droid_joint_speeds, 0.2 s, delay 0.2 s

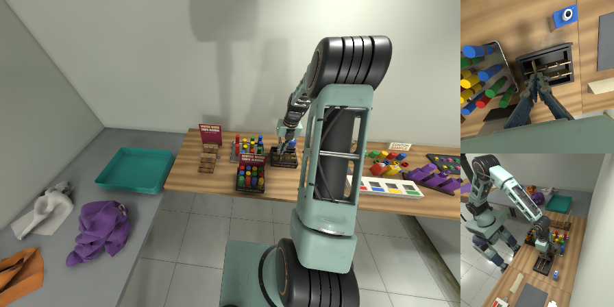R joints 1 40 -7 94 5 46 -10, 559 -57 79, 0 -1 -100, 1 -100 1, 2. Torso joints 397. Base. Camera -3 144 679, 65 7 -76, 11 -99 0

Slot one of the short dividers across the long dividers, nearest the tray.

[0.00, 0.00, 0.00, 0.00, 0.00, 0.00, 0.00, 1.00, 0.000, 0.000, 0.000, 0.00]
